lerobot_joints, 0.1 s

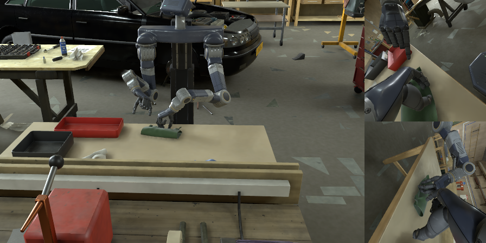R joints -16 -5 41 130 46 -96 -95, 382 -208 903, 56 -13 -82, 23 97 0, 58, tips 15 -3 124, 15 96 125, 6 43 74, -10 40 66, -22 39 60. L joints 9 42 -53 78 64 -82 -57, 430 -66 835, 4 -1 -100, 23 97 0, 21, tips 15 -29 124, 24 -65 125, 6 -66 125, -10 -40 66, -22 -39 60. Torso joints 564. Base. Camera 2278 143 1744, -90 -6 -43, -6 100 -1
{"right_j1.pos": -16.1, "right_j2.pos": -4.8, "right_j3.pos": 40.7, "right_j4.pos": 130.2, "right_j5.pos": 46.0, "right_j6.pos": -95.5, "right_j7.pos": -94.7, "right_grip.pos": 60, "right_thumb_x.pos": 15.1, "right_thumb_y.pos": -2.8, "right_thumb_z.pos": 124.3, "right_index_x.pos": 15.0, "right_index_y.pos": 96.5, "right_index_z.pos": 125.4, "right_middle_x.pos": 5.8, "right_middle_y.pos": 43.2, "right_middle_z.pos": 73.8, "right_ring_x.pos": -9.7, "right_ring_y.pos": 40.1, "right_ring_z.pos": 65.8, "right_little_x.pos": -21.5, "right_little_y.pos": 38.8, "right_little_z.pos": 59.5, "left_j1.pos": 8.6, "left_j2.pos": 42.3, "left_j3.pos": -53.2, "left_j4.pos": 78.3, "left_j5.pos": 63.5, "left_j6.pos": -82.1, "left_j7.pos": -57.1, "left_grip.pos": 22, "left_thumb_x.pos": 15.0, "left_thumb_y.pos": -28.9, "left_thumb_z.pos": 124.2, "left_index_x.pos": 23.9, "left_index_y.pos": -65.1, "left_index_z.pos": 125.2, "left_middle_x.pos": 6.2, "left_middle_y.pos": -65.5, "left_middle_z.pos": 125.3, "left_ring_x.pos": -10.1, "left_ring_y.pos": -40.5, "left_ring_z.pos": 65.8, "left_little_x.pos": -21.6, "left_little_y.pos": -38.8, "left_little_z.pos": 59.5, "t1.pos": 563.6, "forward.pos": 0.0, "left.pos": 0.0, "turn_left.pos": 0.0}

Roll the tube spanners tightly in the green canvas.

{"right_j1.pos": -16.1, "right_j2.pos": -4.7, "right_j3.pos": 40.7, "right_j4.pos": 130.1, "right_j5.pos": 45.9, "right_j6.pos": -95.6, "right_j7.pos": -94.7, "right_grip.pos": 59, "right_thumb_x.pos": 15.1, "right_thumb_y.pos": -2.4, "right_thumb_z.pos": 124.1, "right_index_x.pos": 14.9, "right_index_y.pos": 96.4, "right_index_z.pos": 125.1, "right_middle_x.pos": 5.8, "right_middle_y.pos": 43.2, "right_middle_z.pos": 73.7, "right_ring_x.pos": -9.8, "right_ring_y.pos": 40.1, "right_ring_z.pos": 65.7, "right_little_x.pos": -21.4, "right_little_y.pos": 38.8, "right_little_z.pos": 59.4, "left_j1.pos": 8.5, "left_j2.pos": 42.2, "left_j3.pos": -53.2, "left_j4.pos": 78.0, "left_j5.pos": 63.5, "left_j6.pos": -81.9, "left_j7.pos": -57.3, "left_grip.pos": 17, "left_thumb_x.pos": 15.0, "left_thumb_y.pos": -32.8, "left_thumb_z.pos": 124.2, "left_index_x.pos": 23.9, "left_index_y.pos": -61.1, "left_index_z.pos": 125.2, "left_middle_x.pos": 6.2, "left_middle_y.pos": -60.5, "left_middle_z.pos": 125.2, "left_ring_x.pos": -10.1, "left_ring_y.pos": -40.5, "left_ring_z.pos": 65.8, "left_little_x.pos": -21.4, "left_little_y.pos": -38.8, "left_little_z.pos": 59.6, "t1.pos": 563.4, "forward.pos": 0.2, "left.pos": 0.0, "turn_left.pos": 0.0}
